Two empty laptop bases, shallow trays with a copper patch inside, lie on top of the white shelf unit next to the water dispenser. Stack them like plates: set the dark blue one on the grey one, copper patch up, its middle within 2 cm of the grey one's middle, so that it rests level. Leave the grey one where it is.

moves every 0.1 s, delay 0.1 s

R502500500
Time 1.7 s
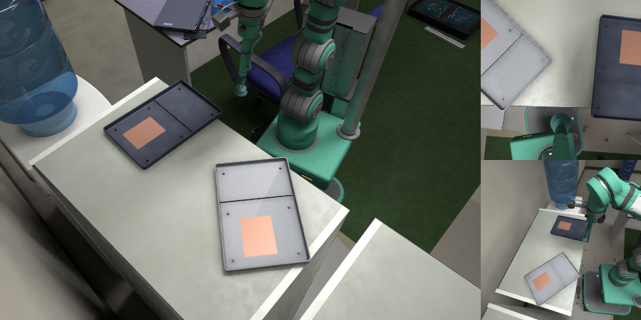C555 R503655408491600497413493550040e563625477

R498501501499500502500
R492502503497500506500
R485503506495500510500
R478504507494500514500
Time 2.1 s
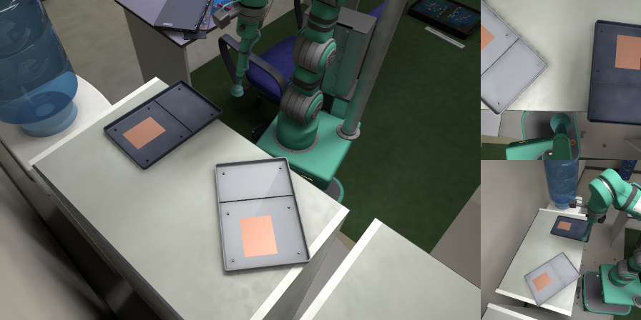C555 R500656409485599494414490550040e565626479

R470506508493500516500
R464509509492501516500
R460512511493501514500
R458514511495500512500
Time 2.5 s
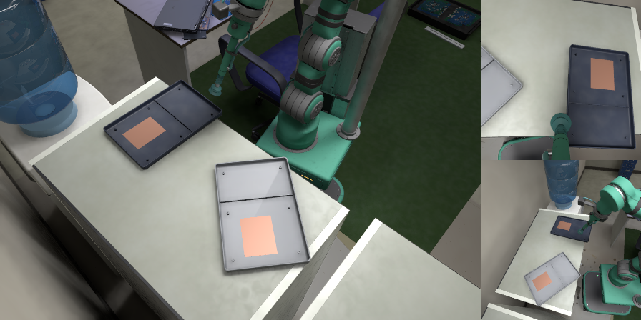C555 R485660412464592484418477552040e574628488

R457517511496500509500
R457519512498501505500
R459523511501501499500
R462526510503501494500
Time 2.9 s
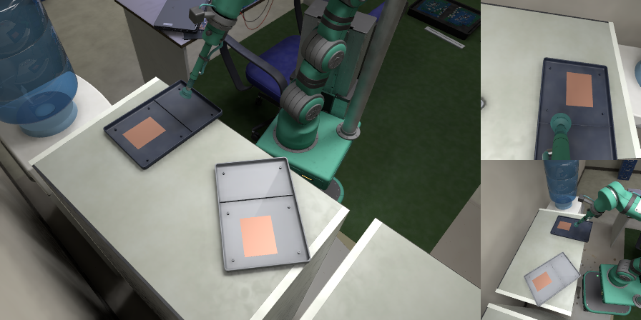C555 R465668417456588480420472554040e579628484

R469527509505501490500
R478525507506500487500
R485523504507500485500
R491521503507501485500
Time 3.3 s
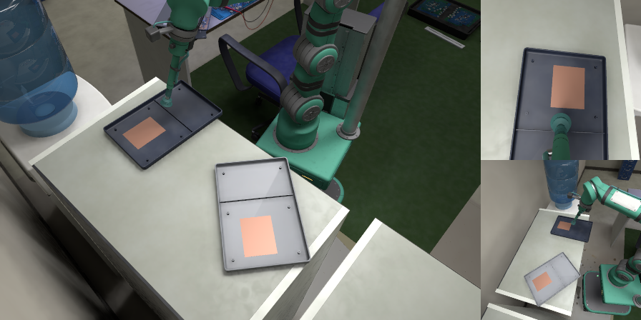C555 R452679420473595487417483552040e563625472

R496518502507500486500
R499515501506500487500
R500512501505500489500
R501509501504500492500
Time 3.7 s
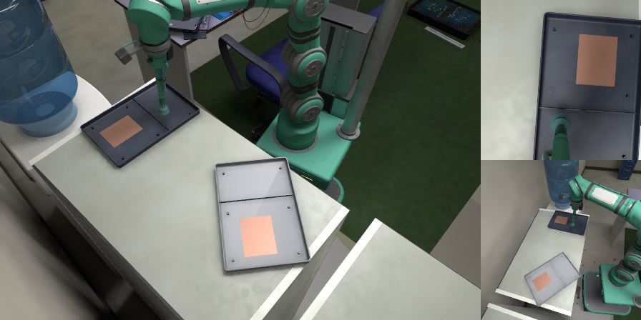C555 R449687421494600497415496552040e544625463

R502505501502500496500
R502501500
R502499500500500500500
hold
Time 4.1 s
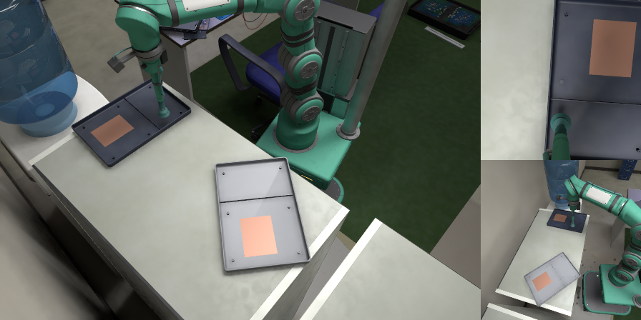C555 R449689421500600500414500552040e538627460

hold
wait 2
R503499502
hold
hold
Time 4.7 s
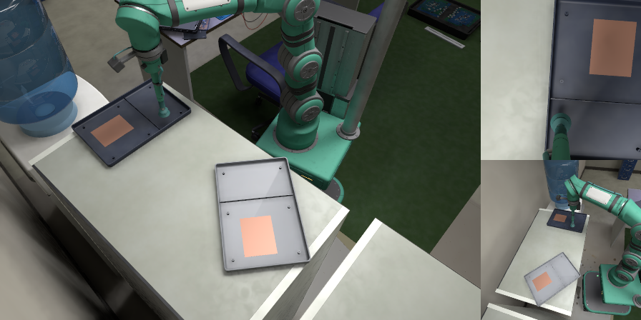C555 R449689421500600500414500552040e539627460

R502500500
hold
R499500500
R489500501
R477501503
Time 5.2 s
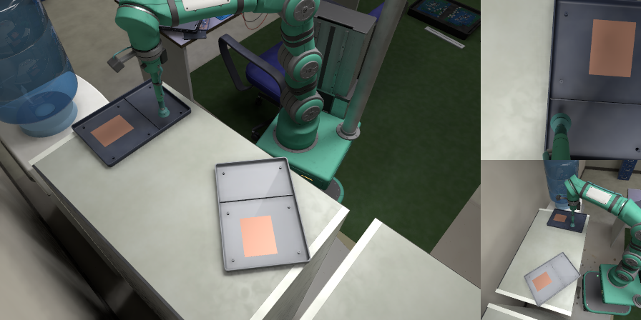C555 R448689421500600500414500552040e538627460

R466503504
R461505503500500500460
R465509503
R474512503
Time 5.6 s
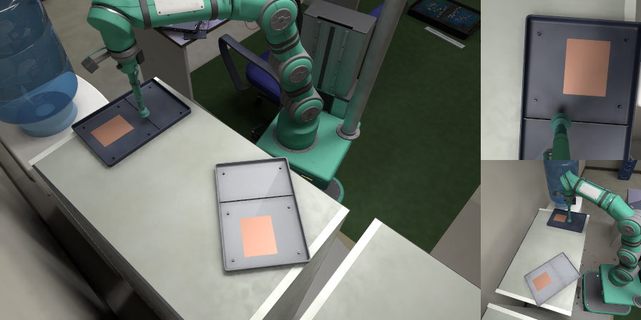C555 R433691422501600500414501552040e525630456

R486513502
R494513501
R499512500
R501510500
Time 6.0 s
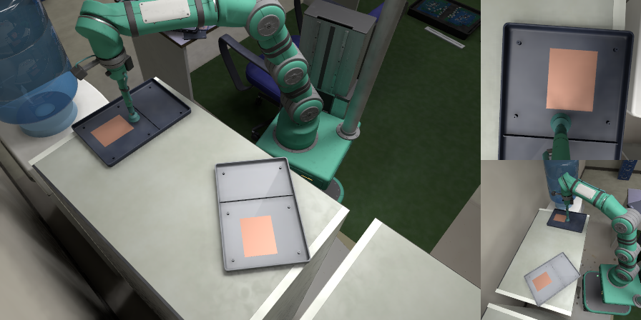C555 R426697423501600500414501552000e518633455

R502505501
hold
hold
R502499500
R502491500
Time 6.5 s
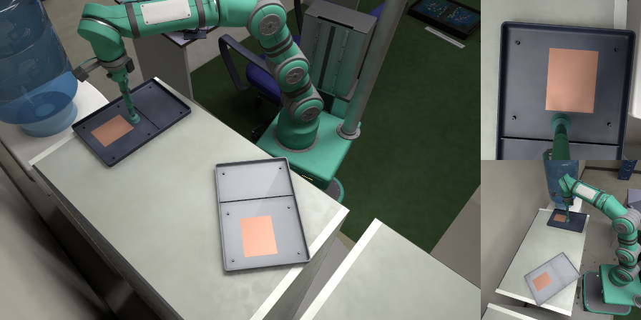C555 R426698423500600500414500552000e518633455

R503479499
R506471497
R509473495
R509479494
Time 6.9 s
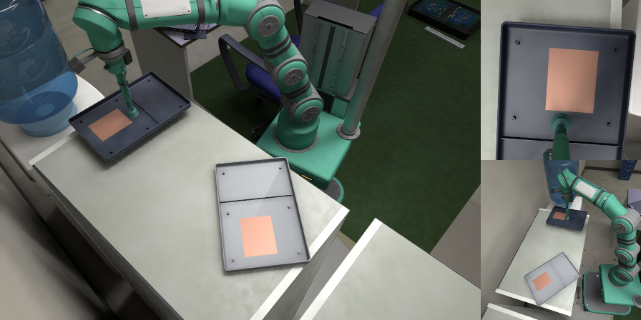C555 R427689422500600500414500552000e517634454

R507489496
R504496499
hold
hold
R510498494500498500500
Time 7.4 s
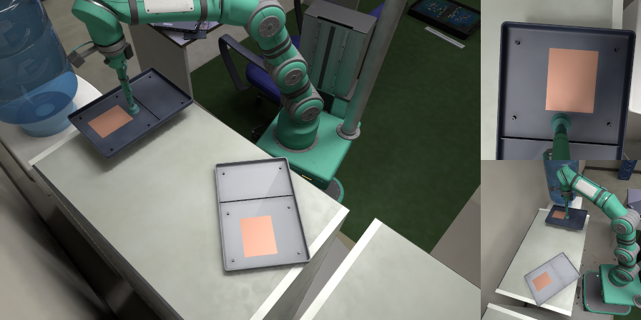C555 R429685421500600500414500552000e518634454

R520495486500495500500
R530493478500492501500
R536493473500489500500
R539493470500488500500
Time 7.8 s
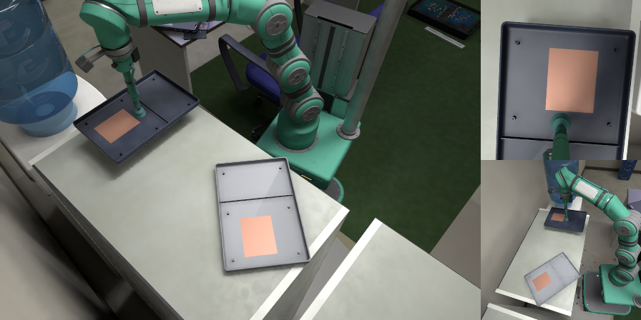C555 R436683415500600500411500546000e523632453

R540494468499489500500
R541494468499489499500
R540495469499488499500
R540496469499488500500
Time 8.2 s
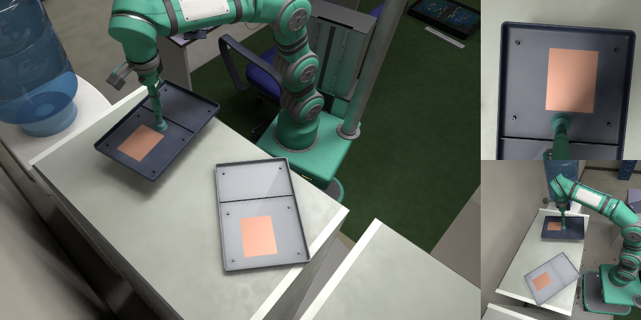C555 R453681401499600500404499529000e533629453

R541496469500489500500
R541497468500489499500
R541498468499489499500
R541498469499489499500
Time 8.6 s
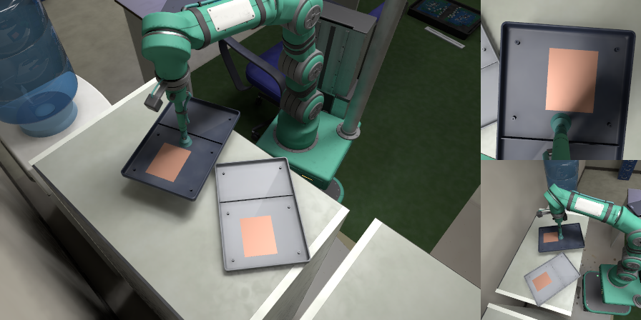C555 R471680386499600501401499511000e539628452

R541499469499488500500
R540501468499488499500
R541501468499489499500
R540503469500489499500
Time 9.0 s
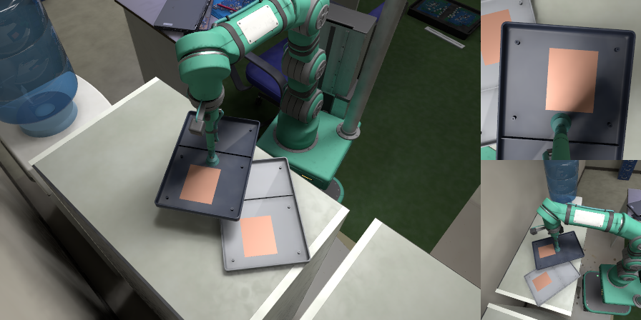C555 R488680372499600500400499493000e543627449

R540504469500488500500
R540507469499488500500
R538511471499489499500
R529517478499491499500
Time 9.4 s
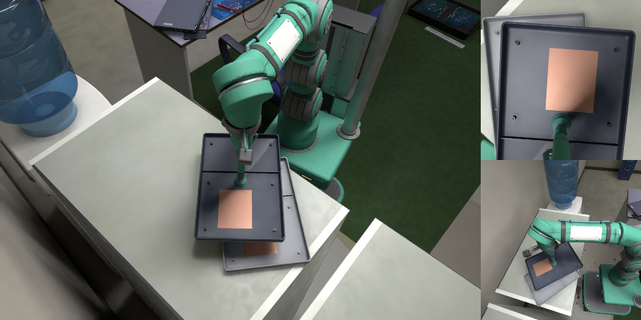C555 R506682358499600501403499475000e546628444

R519521486499494499500
R510519494499497500500
R504514498
R502510500
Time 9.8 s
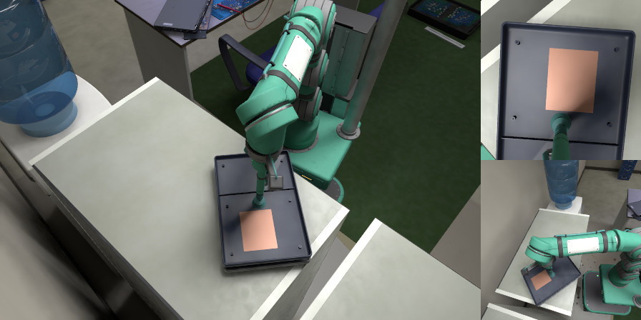C555 R514691351500600500406500466000e547629441

R501506501
R501503501
hold
hold
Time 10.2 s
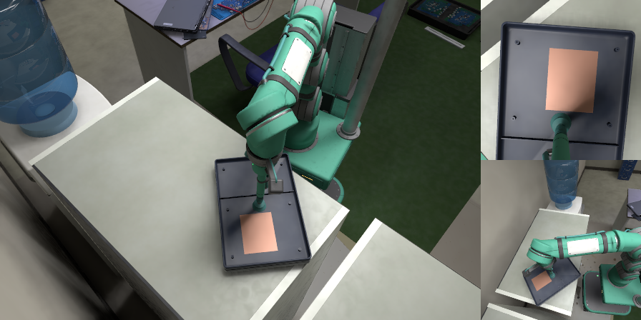C555 R514693351500600500406500466000e547629442

R502503501500500500530
hold
hold
hold
hold
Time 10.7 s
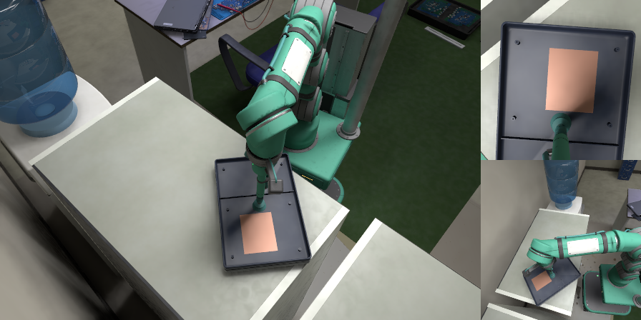C555 R514694351500600500406500466040e547629442

hold
hold
R502498500
R502493500499500501500
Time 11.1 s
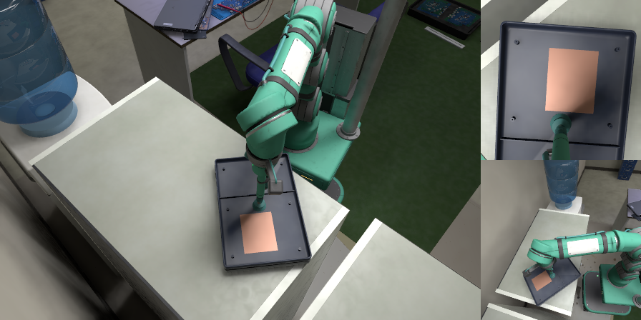C555 R514694351500600500406500466040e547629442

R502486500496500501500
R502476503492500503500
R503466507487500505500
R506459512483500506500
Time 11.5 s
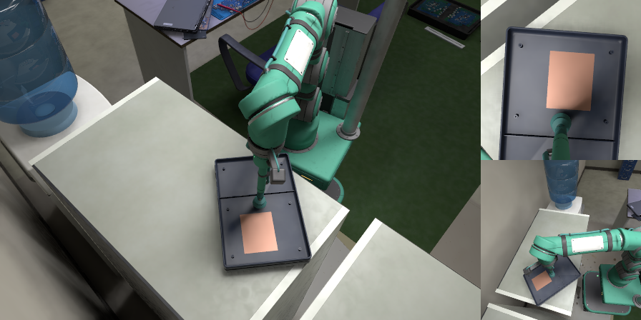C555 R514688351498600493406496466040e549627447

R508457517482500507500
R510459521483500507500
R511464524483500507500
R510472523484500506500
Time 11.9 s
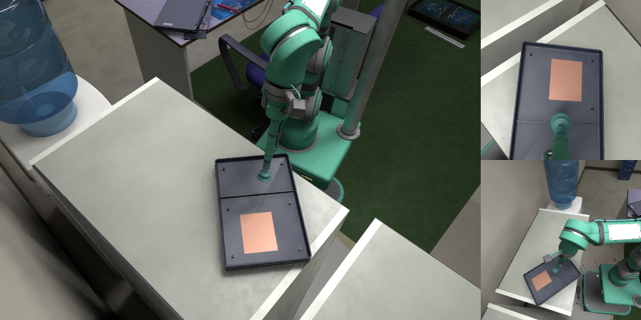C555 R517669358488594468408478469040e557625471

R509480520485500505500
R507488513489500504500
R505495506495500502500
hold
